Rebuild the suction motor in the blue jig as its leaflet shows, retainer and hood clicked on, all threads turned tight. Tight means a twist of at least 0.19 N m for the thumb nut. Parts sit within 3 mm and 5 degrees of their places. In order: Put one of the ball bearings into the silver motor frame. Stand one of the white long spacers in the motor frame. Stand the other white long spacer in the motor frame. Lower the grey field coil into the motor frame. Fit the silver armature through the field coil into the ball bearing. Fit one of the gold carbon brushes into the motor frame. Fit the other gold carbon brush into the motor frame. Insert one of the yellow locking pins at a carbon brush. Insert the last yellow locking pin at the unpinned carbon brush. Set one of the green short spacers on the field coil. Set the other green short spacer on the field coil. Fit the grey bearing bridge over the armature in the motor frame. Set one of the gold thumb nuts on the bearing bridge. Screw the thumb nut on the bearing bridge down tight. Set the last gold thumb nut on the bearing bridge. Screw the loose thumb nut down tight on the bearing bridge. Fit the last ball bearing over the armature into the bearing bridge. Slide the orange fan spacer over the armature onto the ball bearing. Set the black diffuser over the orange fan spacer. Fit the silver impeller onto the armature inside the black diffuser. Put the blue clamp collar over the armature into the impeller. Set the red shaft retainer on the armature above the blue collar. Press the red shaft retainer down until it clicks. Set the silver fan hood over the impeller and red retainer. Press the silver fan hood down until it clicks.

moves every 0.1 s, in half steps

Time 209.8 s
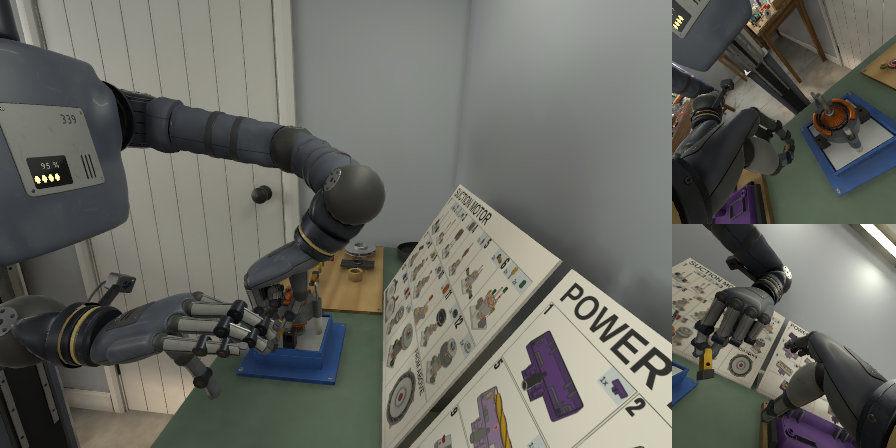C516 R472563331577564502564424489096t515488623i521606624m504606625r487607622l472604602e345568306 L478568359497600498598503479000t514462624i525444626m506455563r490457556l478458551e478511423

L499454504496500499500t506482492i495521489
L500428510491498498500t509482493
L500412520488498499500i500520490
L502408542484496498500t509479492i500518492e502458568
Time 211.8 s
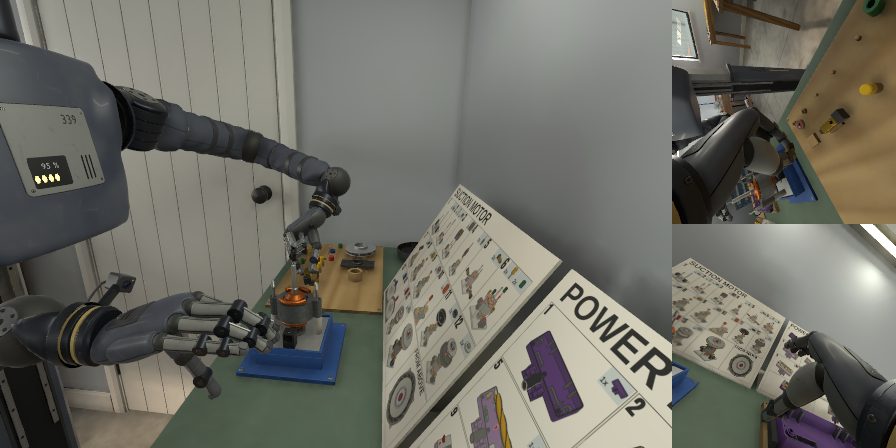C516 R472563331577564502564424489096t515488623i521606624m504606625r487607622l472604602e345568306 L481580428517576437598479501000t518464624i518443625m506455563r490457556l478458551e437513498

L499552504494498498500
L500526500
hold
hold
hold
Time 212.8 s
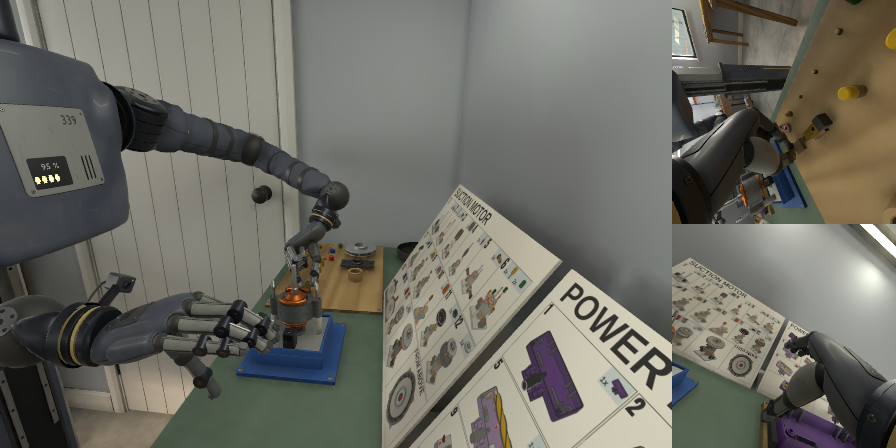C516 R472563331577564502564424489096t515488623i521606624m504606625r487607622l472604602e345569305 L481586427517575436598479502000t518464624i518443625m506455563r490457556l478458551e438515497

L498512499
L498512499
hold
hold
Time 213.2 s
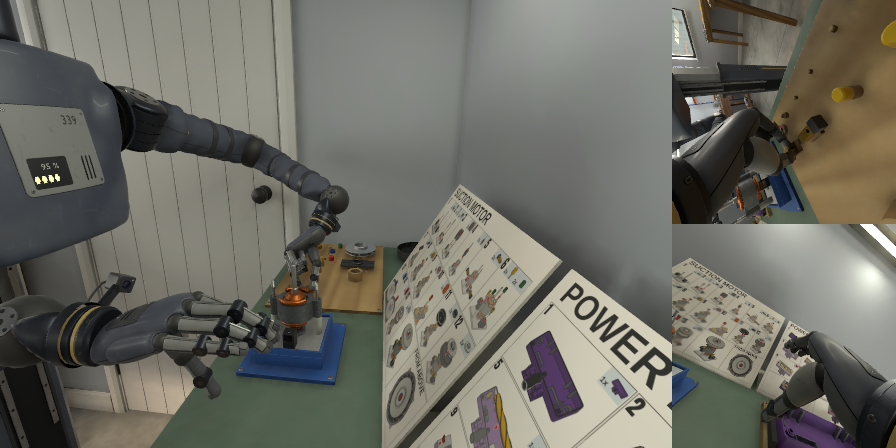C516 R472563331577564502564424489096t515488623i521606624m504606625r487607622l472604602e345569305 L481588427517575436598479502000t518464624i518443625m506455563r490457556l478458551e438516497

hold
Lt500490496i500510496
Lt501500500i500501500
L501500498500498500500t500501500i500498500
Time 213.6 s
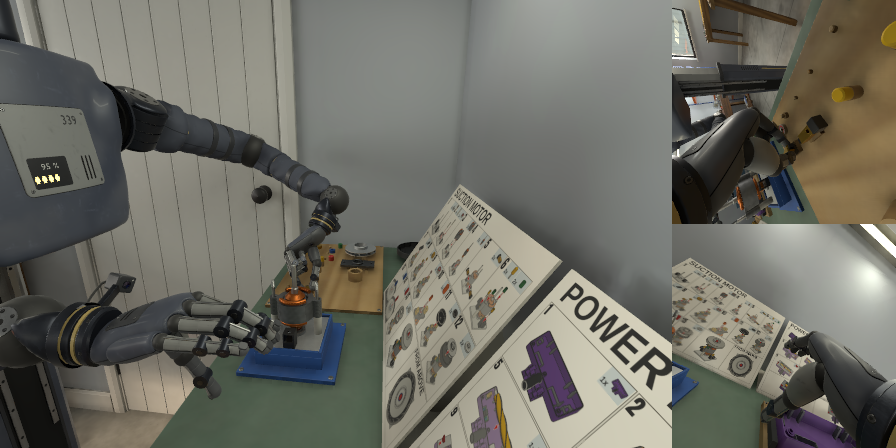C516 R472563331577564502564424489096t515488623i521606624m504606625r487607622l472604602e345569305 L481588427517575436598479502001t517465624i516443625m506455563r490457556l478458551e438516497

Lt500502500i501497500
L500500500t500503500i500496500
L500498500t499508500i499492500m500500502r500501502l500501502
L500480500t499508500i499492500m500501507r500504503l500501504
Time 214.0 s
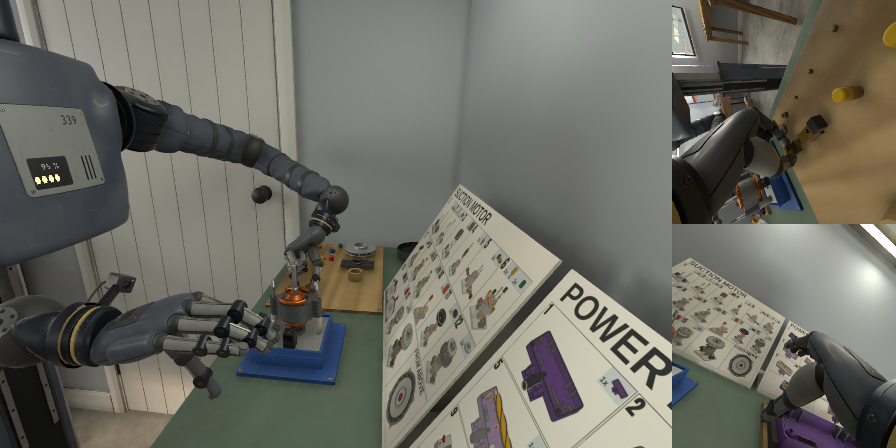C516 R472563331577564502564424489096t515488623i521606624m504606625r487607622l472604602e345569305 L481588427518575436598479502008t517469625i517438625m506455563r490457556l478459551e438516497

L501464498504500501500t498506500i498494500m500502508r500502506l500501503
L502462491521496506500m500501507r500501504l501501505
L502470481539490513500m500500502r500500503
L505480474552486518500m500500502r500500502l501501504
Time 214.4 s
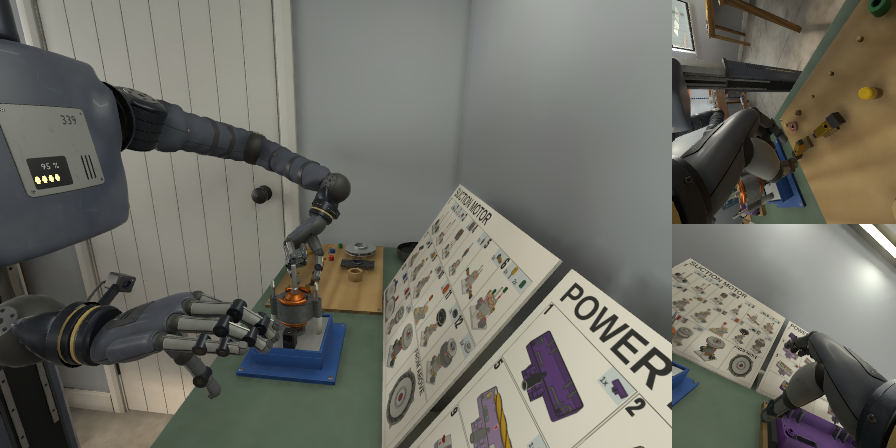C516 R472562331577564502564424489096t515488623i521606624m504606625r487607622l472604602e345569305 L481582426516584448598483503016t516475625i515431625m506457571r490460562l479460557e441514496

L506488469557484522500m500500502r500500502l500500502e572496447
L508492468555484523500r500500502
L508494471551484522500m500500502r500500502l500500501
L507498475541486519500m500499502r500500502
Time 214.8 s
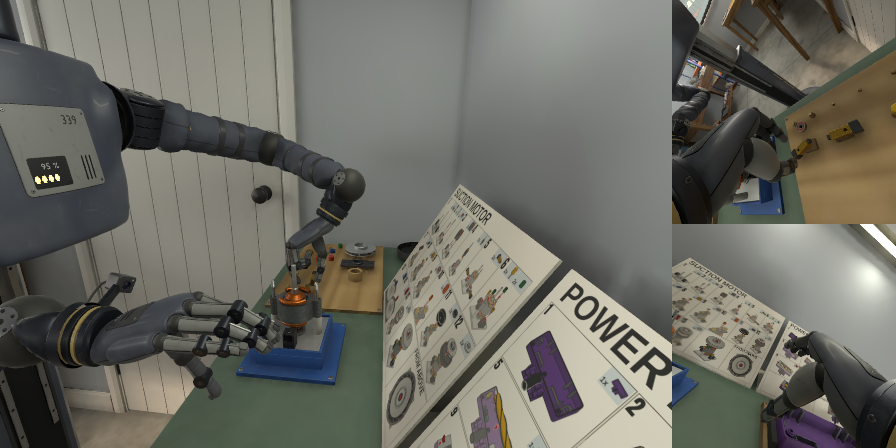C516 R472563331577564502564424489096t515488623i521606624m504606625r487607622l472604602e345569306 L482580421505599486599496510016t516475625i515431625m507457573r490460564l478461559e456514483

L506498479529490512500r500500502
L501500488515496507500
hold
hold
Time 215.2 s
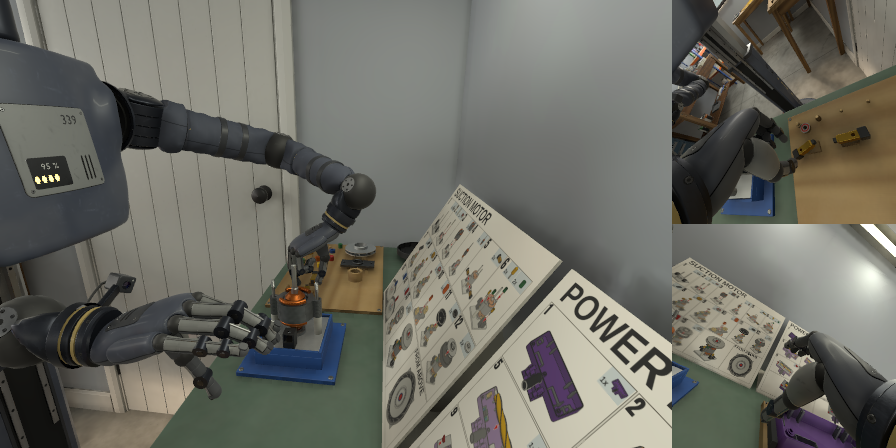C516 R472563331577564502564424489096t515488623i521606624m504606625r487607622l472604602e345569306 L483580419499600500599501514016t516475625i515431625m507456574r490460566l478461560e461515477

hold
L501512496516498502500
L502524491529498505500
L501532488532498505500
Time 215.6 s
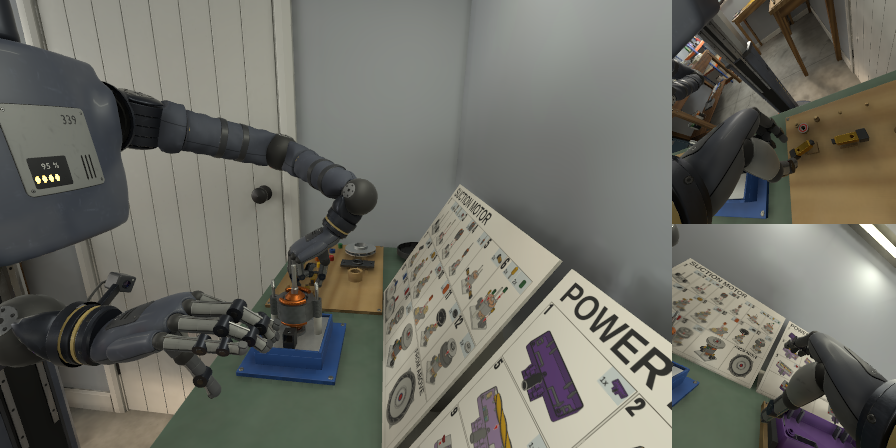C516 R472562331577564502564424489096t515488623i521606624m504606625r487607622l472604602e345569305 L483583419497599510599501515016t516475625i515431625m507456574r490460566l478461560e464516472

L502534491528498504500
L499534494516500502500
L500530497507500501500
L499518502
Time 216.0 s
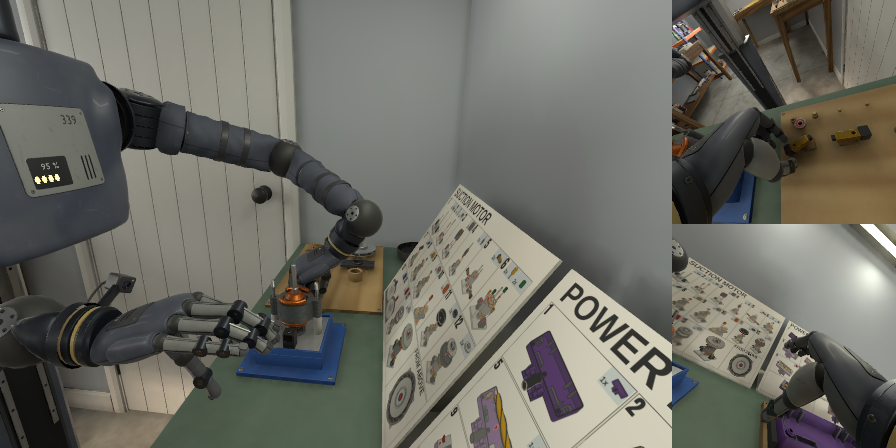C516 R472563331577564502564424489096t515488623i521606624m504606625r487607622l472604602e345569306 L483590418495597524599501516016t516475625i515431625m507456574r490460566l478461560e467520465

hold
L500500500
hold
Lt500495500i500505500
hold
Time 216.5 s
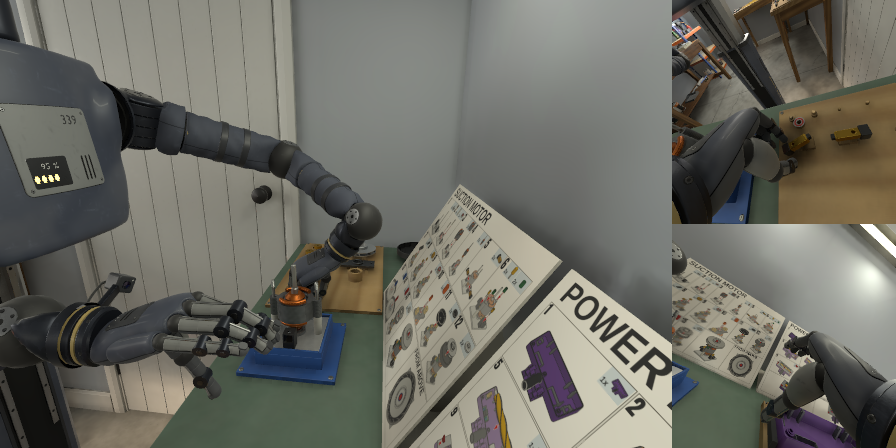C516 R472563331577564502564424489096t515488623i521606624m504606625r487607622l472604602e345569306 L483590418495597524599501516015t515475625i515432626m507456574r490460566l478461560e467520465

Lt499494500i500506500
L500500500500502500500t499495500i500506500
Lt500495500i501506500
L498500499500502500500t500495500i501506500
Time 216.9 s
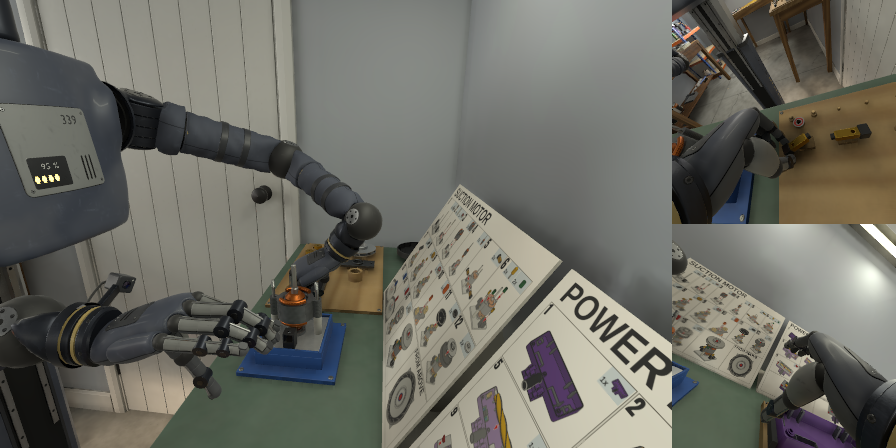C516 R472563331577564502564424489096t515488623i521606624m504606625r487607622l472604602e345569305 L483590418495597524599501515006t515469625i515439626m507456575r490460566l478461560e467520465

Lt500498499i500502499
L500502500500502500500t500491497i501509497m500500498r500500499l501500499
Lt502483494i503517494m500500497r500500497l501500497
L500500500t502478492i504521491m500500497
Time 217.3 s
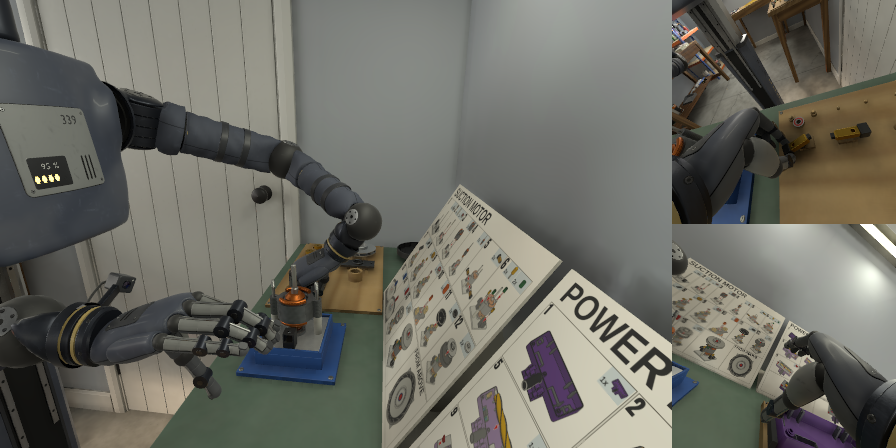C516 R472563331577564502564424489096t515488623i521606624m504606625r487607622l472604602e345569305 L483590418496597524599501514004t515467624i516441625m507456573r490460565l479461558e467520465

L500496500m500500497r500500497
L500478500t502478492i503521491m500500497r500500497l500500498
L500456500500498500500t503478492m500500497l501500498e501474511
L500428497497498500500t505478492m500500497r500500497l501499498e503462515
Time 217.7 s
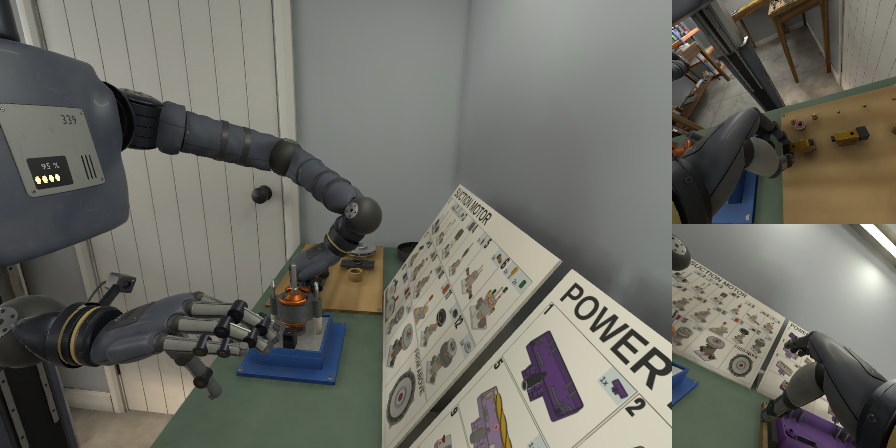C516 R472563331577564502564424489096t515488623i521606624m504606625r487607622l472604602e345568306 L483586418496597524599501514002t513467624i519442625m507456569r490460561l479461555e467517466

L499404492497502500500m500500497r500500497l500499498e503454515
L498392483496506499500e511438506
L498392473496508499500t506478492m500500497r500499498l500500498e515420497
L496398456494508501500e520428478
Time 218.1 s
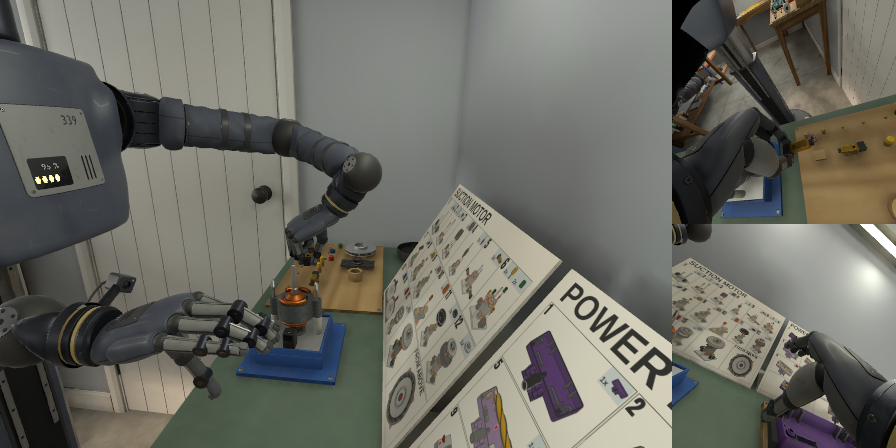C516 R472563331577564502564424489096t515488623i521606624m504606625r487607622l472604602e346569305 L483564414497598521599500511002t514467624i519442625m507456566r491460558l479460553e469504468

Re500498503 L494408437494508501500m500500497r499499498l500499498e521446463
L493430418494510501500e528464445
L492452404494510501500
L491468391494510501500t507478492m500499499r500498499l500499499
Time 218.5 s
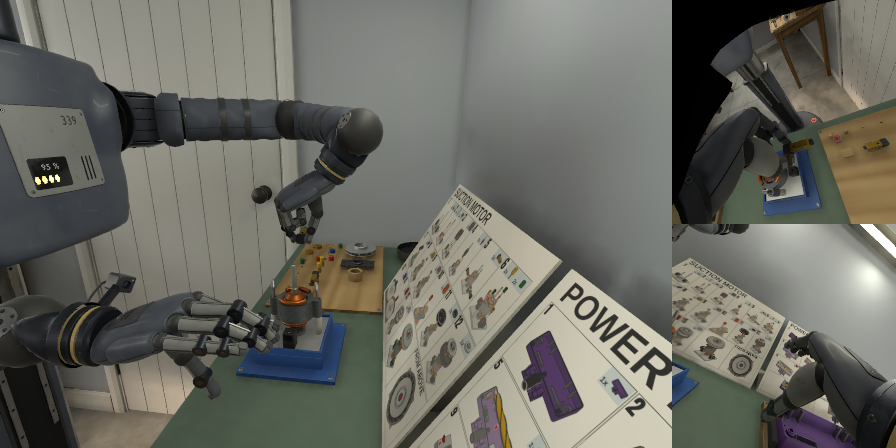C516 R472563331577564502564424489096t515488623i521606624m504606625r487607622l472604602e345569306 L481549398499599517600501504002t514467624i519442625m507456563r490459557l478459551e474496457

L490484387493510499500
L490494387492510501500e522500405
L490500390492510501500e516500403
L491524399493510499500e510512403
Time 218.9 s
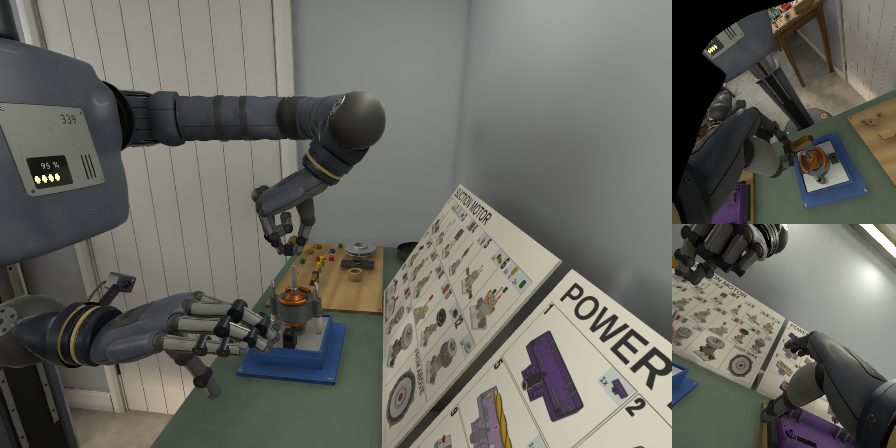C516 R472562331577564502564424489096t515488623i521606624m504606625r487607622l472604602e345568306 L479546374499599512600502496003t517467624i519442625m507455562r490457556l478458551e479496436

L491554409493510499500e502532417
L493582431493508499500e498548432
L496598453493508499500e494554449
L498606473494508501500e490558464
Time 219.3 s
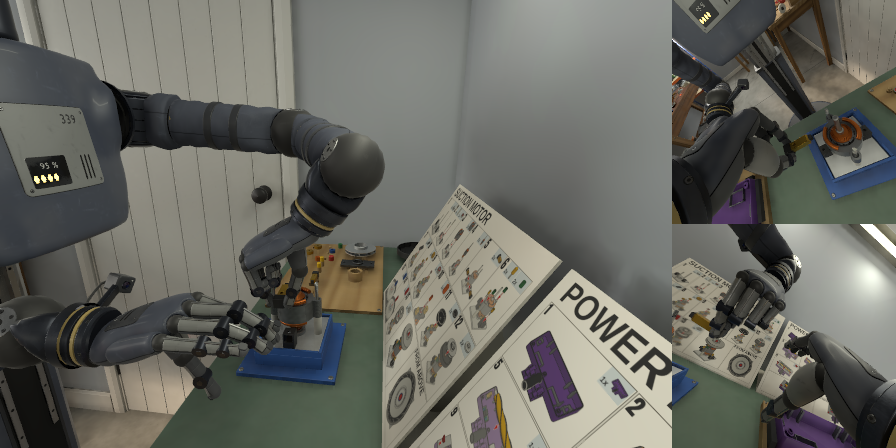C516 R472563331577564502564424489096t515488623i521606624m504606625r487607622l472604602e345568306 L478562358499600508599501490003t517467624i519442625m507455562r490457556l478458551e479505421

L500602484496506499500e489554476
L499582494496504499500e492538484
L498556499e494526495
L500528500
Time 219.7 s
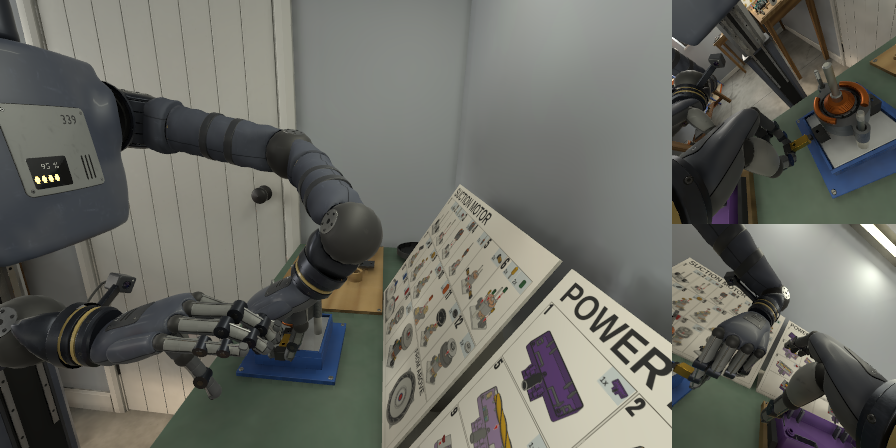C516 R472563331577564502564424489096t515488623i521606624m504606625r487607622l472604602e345568306 L478580356499600505599501486003t517467624i519442625m507455562r490457556l478458551e477514417

hold
L500500500
hold
Lt505477492
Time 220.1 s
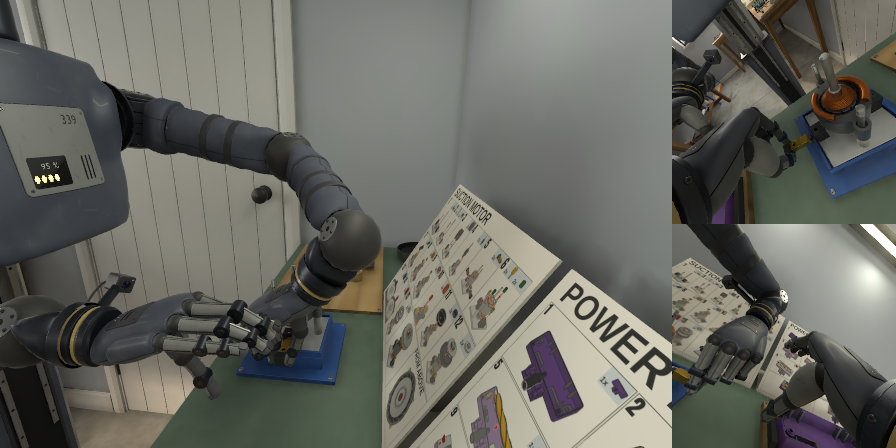C516 R472563331577564502564424489096t515488623i521606624m504606625r487607622l472604602e345568306 L478581356500600505599501486003t517467624i519442625m507455562r490457556l478458551e477515417

L499500504497498508500
L499500507493494512500
L501500511494494511500
L502500514
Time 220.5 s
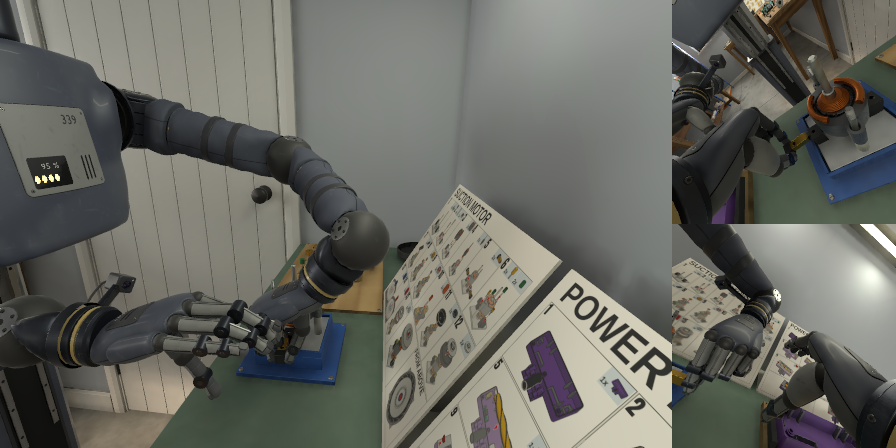C516 R472563331577564502564424489096t515488623i521606624m504606625r487607622l472604602e345568306 L477581357493600501599507489003t519467625i519442626m507455562r490457556l478458551e476516419

L500500510499500502500
hold
hold
hold
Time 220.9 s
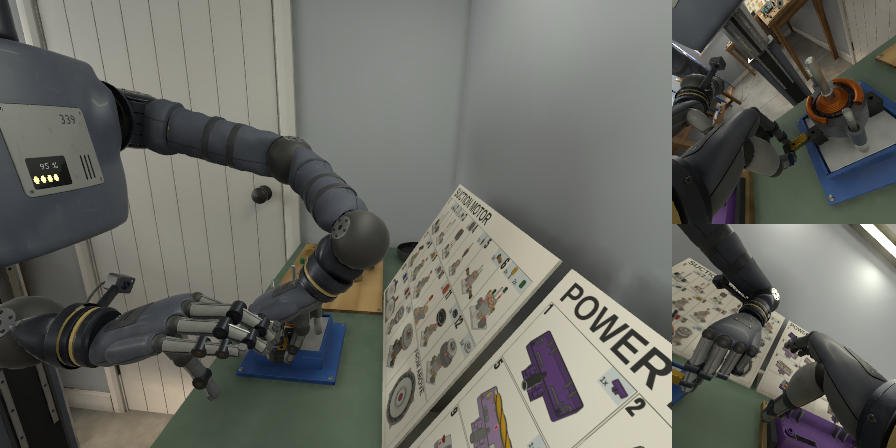C516 R472563331577564502564424489096t515488623i521606624m504606625r487607622l472604602e345568306 L477581357493600500599507489003t518467625i518442626m507455562r490457556l478458551e477516420

L500502500
L499502494
hold
hold
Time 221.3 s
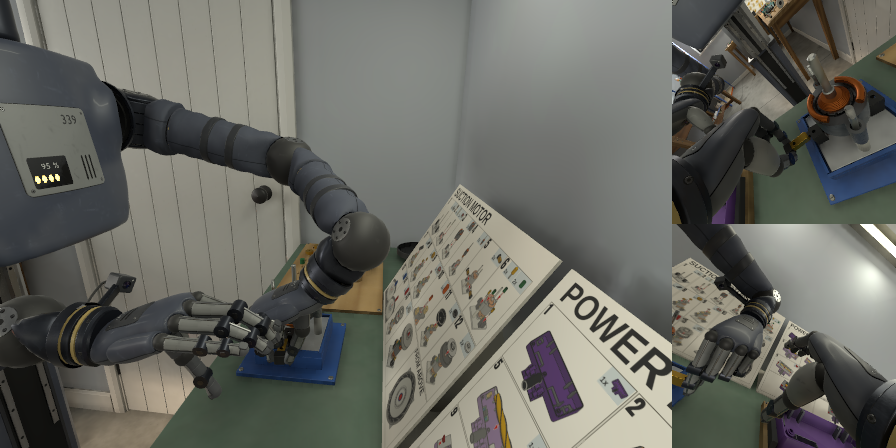C516 R472563331577564502564424489096t515488623i521606624m504606625r487607622l472604602e345568306 L477581357493600501599507489003t519467625i519442626m507455562r490457556l478458551e476517419

hold
L498498499498506503500
L500496497496512505500
L500498497495514506500
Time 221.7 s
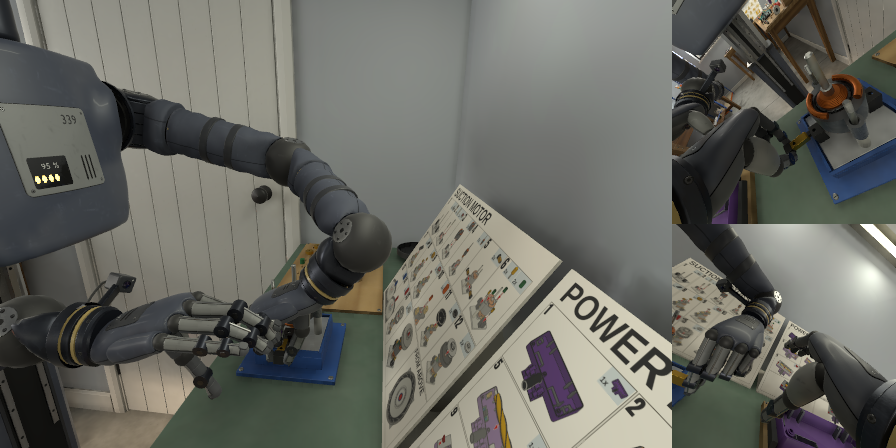C516 R472563331577564502564424489096t515488623i521606624m504606625r487607622l472604602e345568306 L477581356490600500598509484003t519467625i519442626m507455562r490457556l478458551e476517418

L501498498496512505500
L500498500498508503500
L500498500
hold
hold
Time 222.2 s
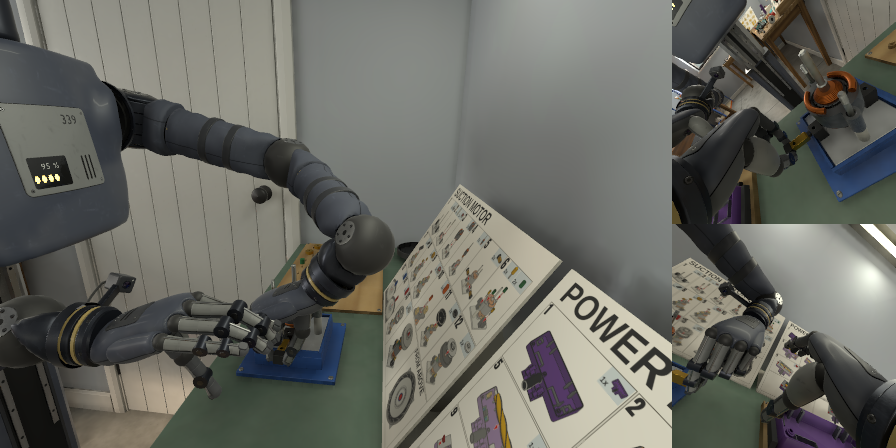C516 R472563331577564502564424489096t515488623i521606624m504606625r487607622l472604602e345568306 L477581356488599498597511479003t519467625i519442626m507455562r490457556l478458551e476517416

L498502499502502494500t502478491
L497504500503504490500
L499502504503504492500
L499500507
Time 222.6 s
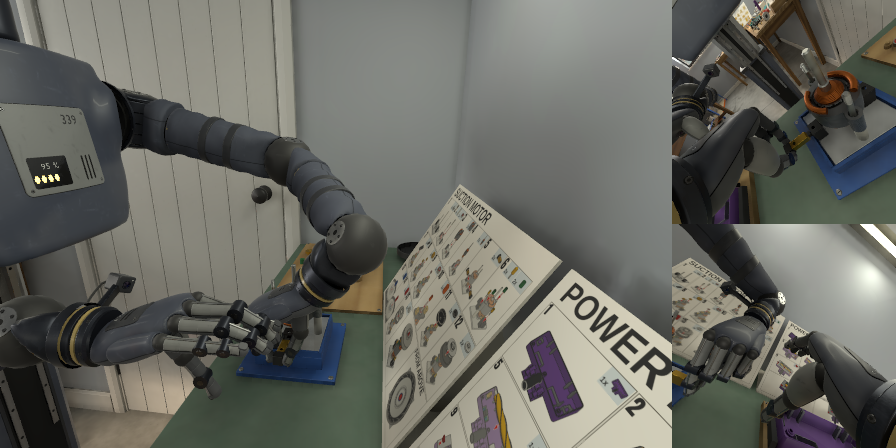C516 R472563331577564502564424489096t515488623i521606624m504606625r487607622l472604602e345568306 L477581356493600500597507477003t519467624i519442626m507455562r490457556l478458551e476517416

L501500508501502498500
L501500508
L501500506
hold
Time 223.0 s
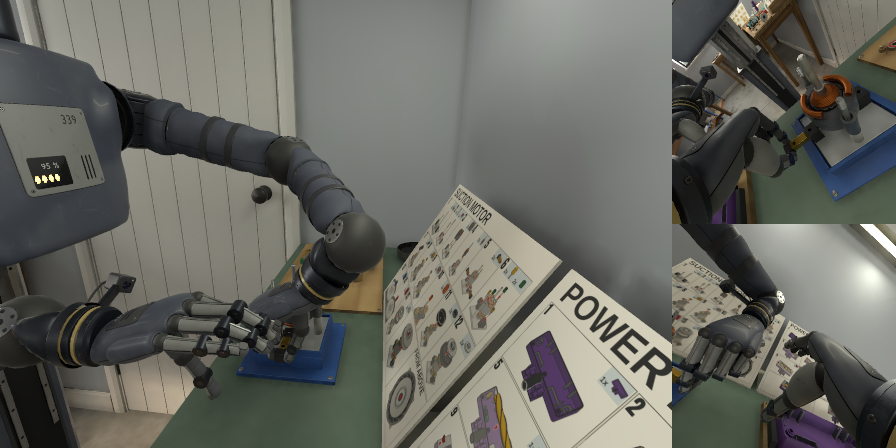C516 R472563331577564502564424489096t515488623i521606624m504606625r487607622l472604602e345568306 L477581358494600501597506476003t519467624i519442626m507455562r490457556l478458551e476516417

Lt501479492
hold
hold
L500500503
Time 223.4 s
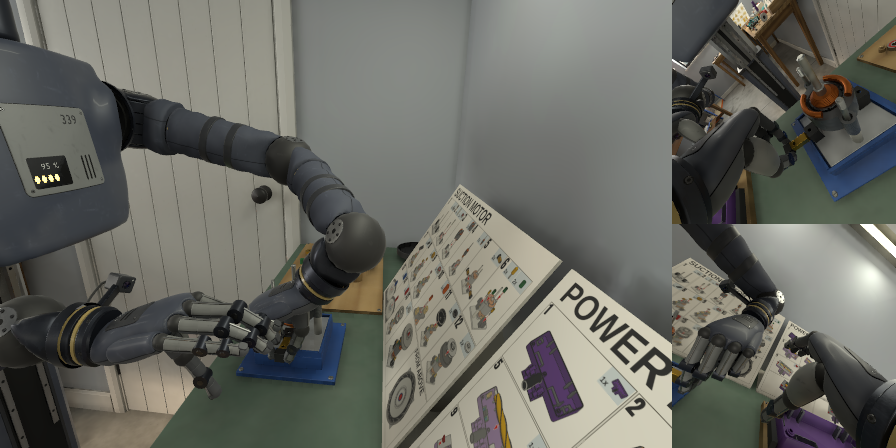C516 R472563331577564502564424489096t515488623i521606624m504606625r487607622l472604602e345568306 L477581358494600501597506476003t519467624i519442626m507455562r490457556l478458551e476516417

L499500507
L501500508
L501500508
L501500506
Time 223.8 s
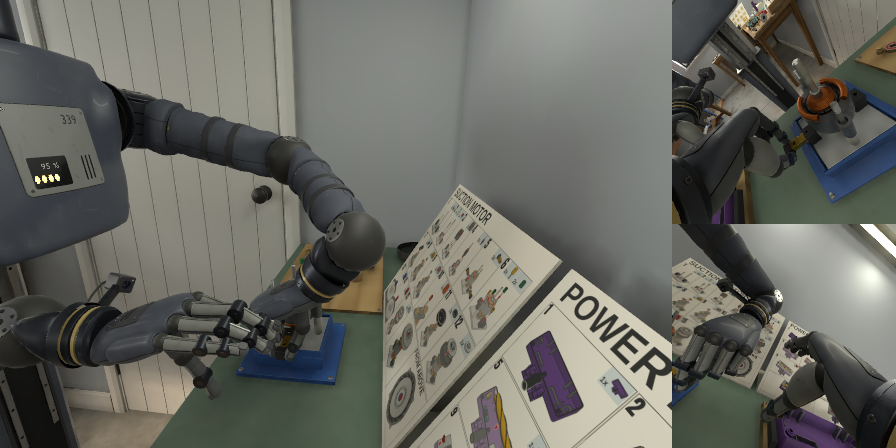C516 R472563331577564502564424489096t515488623i521606624m504606625r487607622l472604602e345568306 L477581359494600501597506476003t519467624i519442626m507455562r490457556l478458551e476516419

hold
hold
L501498508
L502498520e504492518
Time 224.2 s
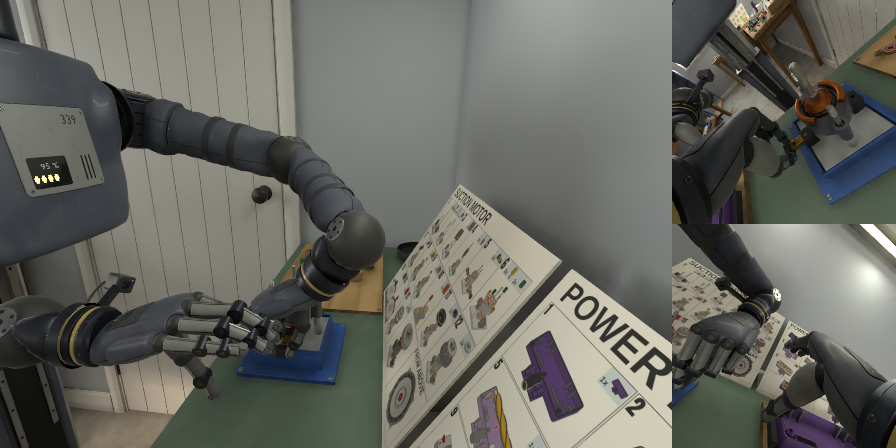C516 R472563331577564502564424489096t515488623i521606624m504606625r487607622l472604602e345568306 L477581361494600501597506476003t519467624i519442626m507455562r490457556l478458551e476516420

L503500525e504490524
L503500525
L502498520
L504500518
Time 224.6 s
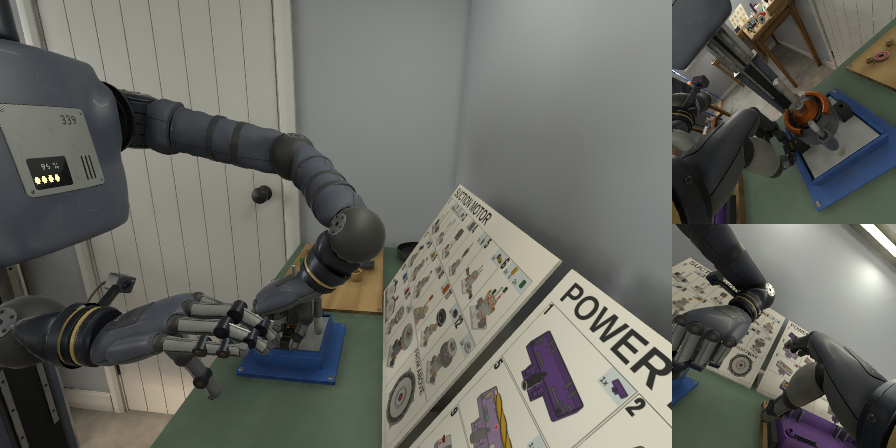C516 R472563331577564502564424489096t515488623i521606624m504606625r487607622l472604602e345569306 L478581365494600501597506476003t518467624i519442626m507455562r490457556l478458551e477515424

hold
hold
hold
Lt501489497i500511496
L500500503500498500500t499500500i500501500
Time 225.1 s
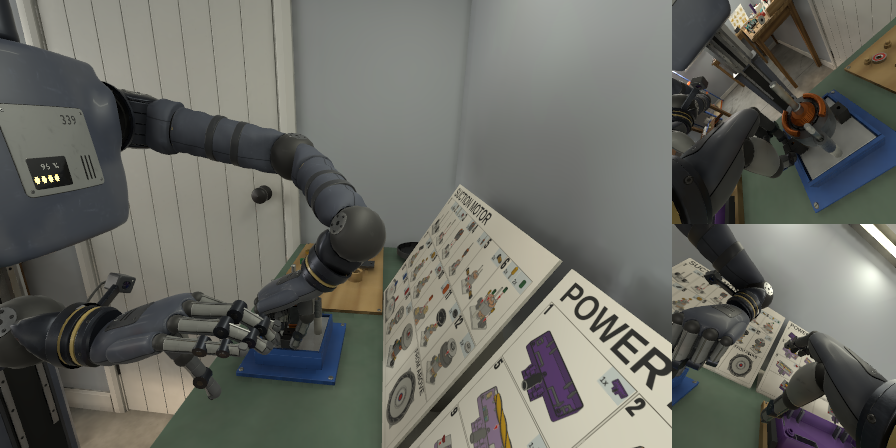C516 R472563331577564502564424489096t515488623i521606624m504606625r487607622l472604602e345569306 L478581366494600501597506476003t518467624i518442626m507455562r490457556l478458551e477515425

Lt500502500i500499500
L500496500t500502500i500497500
L500476500500498500500t501503500i500497500
L500450500500492500500t500507500i500491500m500501503r500501502l500501501
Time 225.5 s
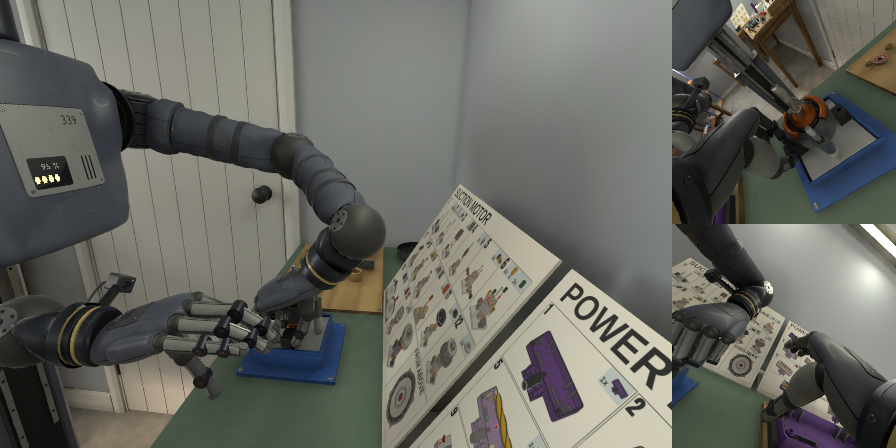C516 R472563331577564502564424489096t515488623i521606624m504606625r487607622l472604602e345569306 L478579366494600501597506477008t518470625i518439626m507455562r490457556l478458551e477514426

L500422503500472500500t499506500i499493500m500501506r500503503l501503503
L501404508498450499500t498503500i498495500r500502506l500501504e506452563
L502400517498434499500i498498500m500500506r500501504l500501503
L502406527500428500500t498500500i498499500m500500506r500500503l501501506
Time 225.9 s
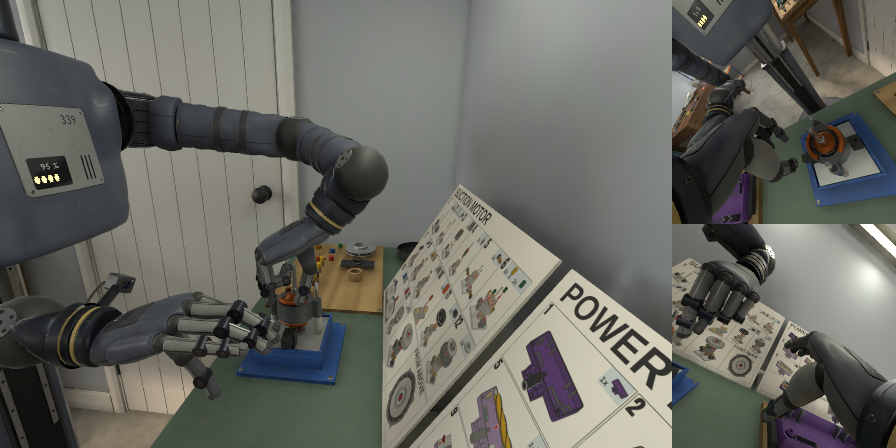C516 R472563331577564502564424489096t515488623i521606624m504606625r487607622l472604602e345569306 L479561368495600499599505509016t516475625i516432626m507456569r490460561l478460554e478505439

L502422540500428500500r500500502
L503440551500428500500r500500502e468468615
L503470561500428500500m500500502r500500502e457478616
L504492569502428501500r500500502e445490615
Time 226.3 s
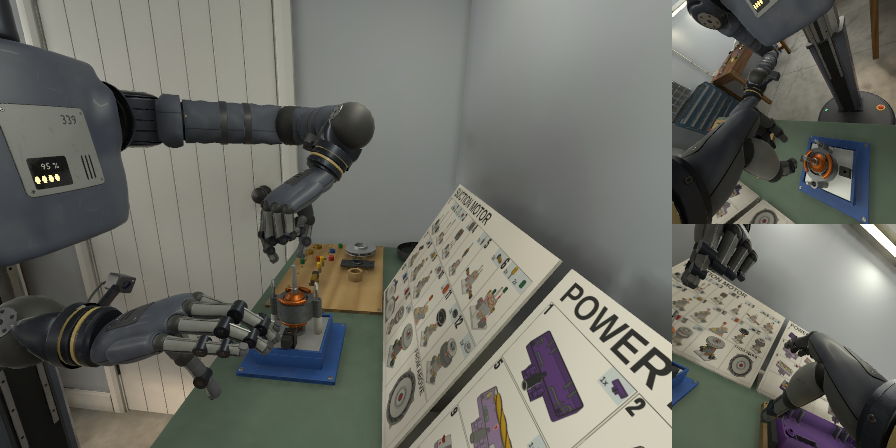C516 R472563331577564502564424489096t515488623i521606624m504606625r487607622l472604602e345569306 L479548378497600496581504559017t515475625i515431626m507456574r490460564l479461559e472499463

L504514569502428501500r500500502e436498610
L505526565501428498500r500500502
L504532562501430498500
L504530562502430501500
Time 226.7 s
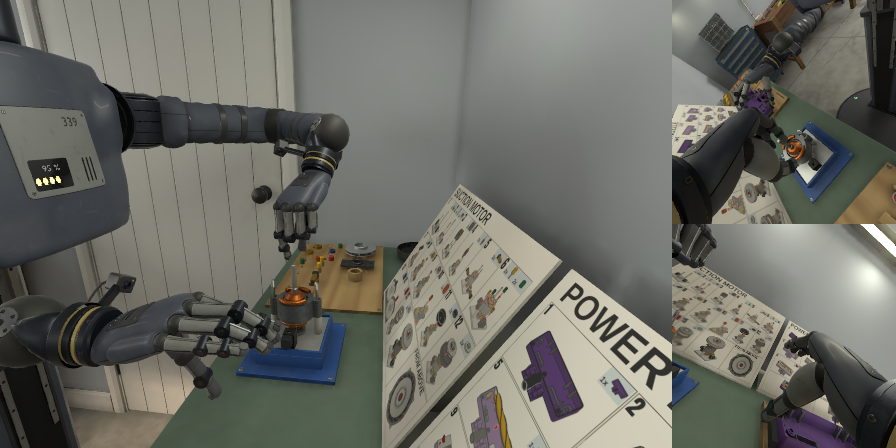C516 R472563331577564502564424489096t515488623i521606624m504606625r487607622l472604602e346569305 L481552392499600496540504592017t515476625i515431626m507456574r490460566l479461559e457499484

L503532561502428501500
L503532561502428501500e422492563
L503532561502428501500
L506530561501428498500
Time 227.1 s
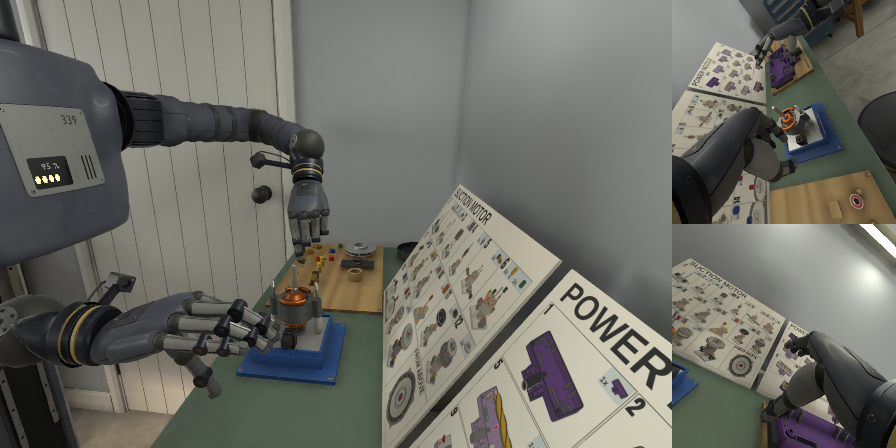C516 R472562331577564502564424489096t515488623i521606624m504606625r487607622l472604602e345569306 L482559405500600497488503599017t515476625i515431626m507456574r490460566l479461559e441499498

L504532562503428500500
L503532564502428501500
L506534566502428501500
L507536569502428501500
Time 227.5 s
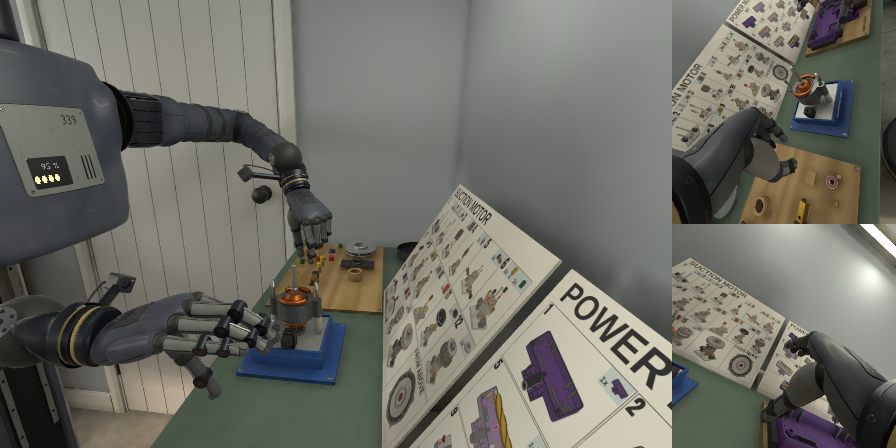C516 R472563331577564502564424489096t515488623i521606624m504606625r487607622l472604602e345569306 L483566419501600499439502580017t515476625i515431626m507456574r490460566l479461559e427499505

L506538573502428501500
L506540579502428501500
L507542585502430501500
L507542585500436500500
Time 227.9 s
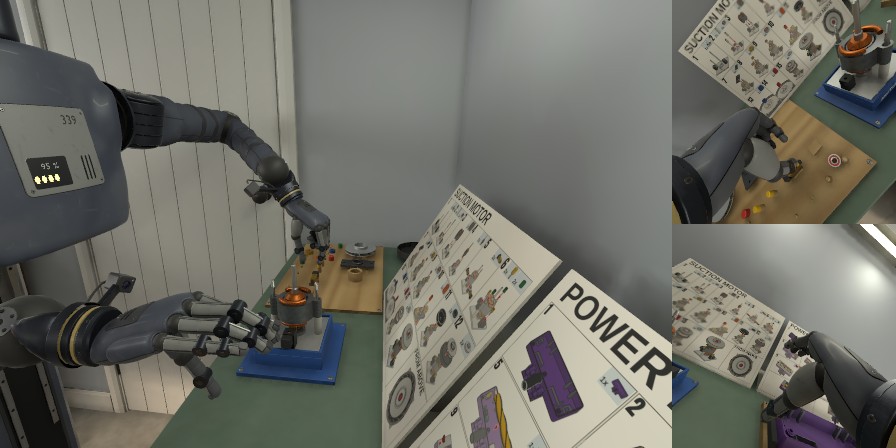C516 R472563331577564502564424489096t515488623i521606624m504606625r487607622l472604602e345569306 L484575436500600500408500539017t515476625i515431626m507456574r490460566l479461559e417500508

L507536572500452500500
L506526551502468501500
L505514527503484500500
hold
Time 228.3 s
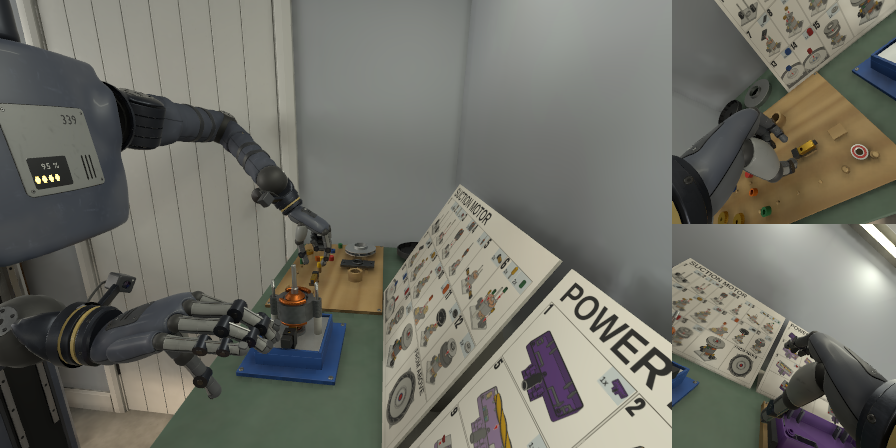C516 R472563331577564502564424489096t515488623i521606624m504606625r487607622l472604602e345569306 L485580447500600500401500514017t515476625i515431626m507456574r490460566l479461559e414500509

L500500500500500500500
hold
hold
L499512502500498500500
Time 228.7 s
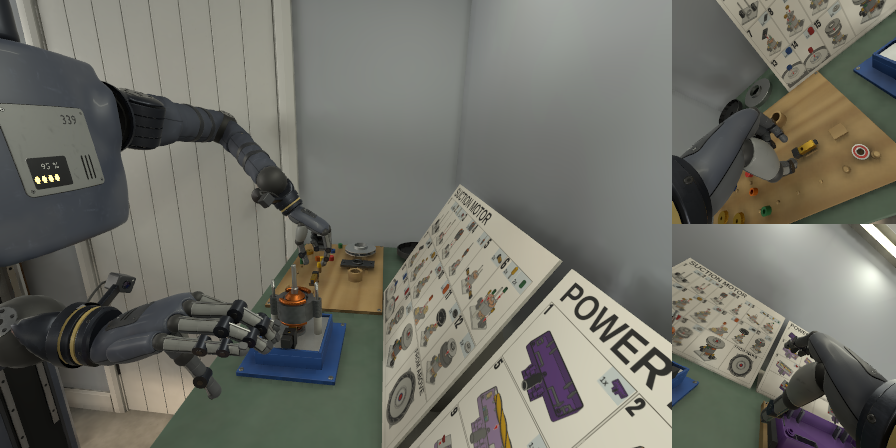C516 R472563331577564502564424489096t515488623i521606624m504606625r487607622l472604602e345569306 L485580447500600500401500514017t515476625i515431626m507456574r490460566l479461559e414500509

L499526502
L500530503502498501500
L500528503
L500526500
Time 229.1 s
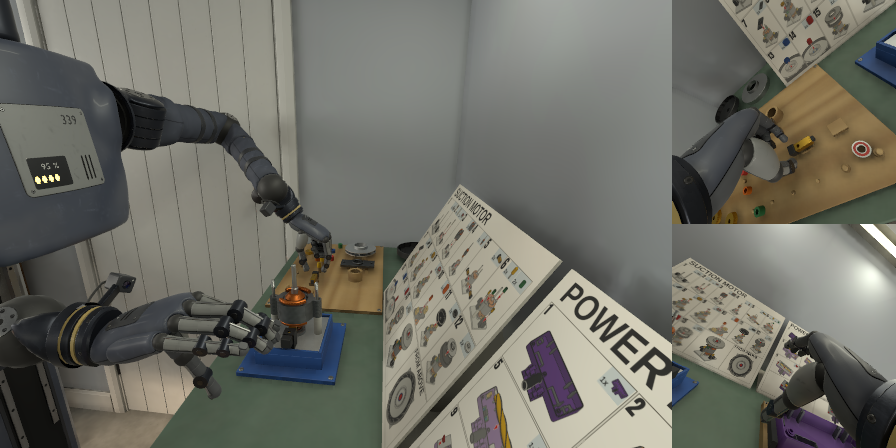C516 R472563331577564502564424489096t515488623i521606624m504606625r487607622l472604602e345569306 L485586448499600500401499512017t515476625i515431626m507456574r490460566l479461559e416501508

L498522499
L498512499
L500504500
hold
hold
